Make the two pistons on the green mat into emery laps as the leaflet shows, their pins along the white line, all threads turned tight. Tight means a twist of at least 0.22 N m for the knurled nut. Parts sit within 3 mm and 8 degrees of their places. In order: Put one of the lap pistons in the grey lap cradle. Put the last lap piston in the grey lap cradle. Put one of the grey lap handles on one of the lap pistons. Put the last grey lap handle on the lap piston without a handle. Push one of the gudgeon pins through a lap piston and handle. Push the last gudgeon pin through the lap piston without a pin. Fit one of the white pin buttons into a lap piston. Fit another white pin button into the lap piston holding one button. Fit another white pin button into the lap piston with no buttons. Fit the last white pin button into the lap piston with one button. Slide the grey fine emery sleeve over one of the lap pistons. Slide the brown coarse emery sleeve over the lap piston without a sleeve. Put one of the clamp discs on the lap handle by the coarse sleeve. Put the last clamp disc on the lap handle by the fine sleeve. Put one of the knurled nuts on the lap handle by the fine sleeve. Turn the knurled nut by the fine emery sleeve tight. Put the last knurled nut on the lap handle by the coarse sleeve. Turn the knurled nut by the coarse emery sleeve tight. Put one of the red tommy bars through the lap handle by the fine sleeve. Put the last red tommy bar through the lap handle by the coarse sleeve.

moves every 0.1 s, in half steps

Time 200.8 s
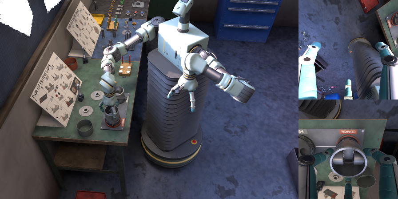C548 R449822518500600501444501417082t500452646i542525646m457525646e448766589 L552753484500600500401500515142t500582647i571459647m429459647e614724471

R502506502
hold
hold
hold
hold
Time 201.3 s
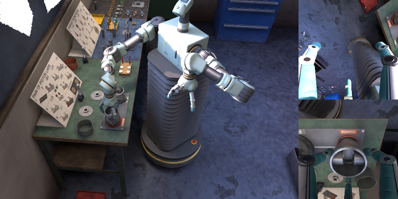C548 R449823518500600500444500417082t500452646i542525646m457525646e448767589 L552753484500600500401500515142t500582647i571459647m429459647e614724471

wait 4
R501490506
hold
R501490506
hold
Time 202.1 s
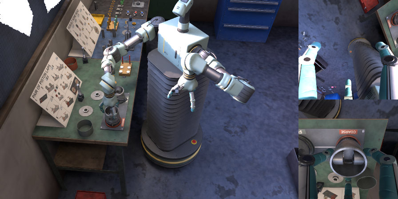C548 R449823518500600500444500417082t500452646i542525646m457525646e448767589 L552753484500600500401500515142t500582647i571459647m429459647e614724471

Ri462482487m538481487
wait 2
R503494505
R504500503
R504512503
R504522503
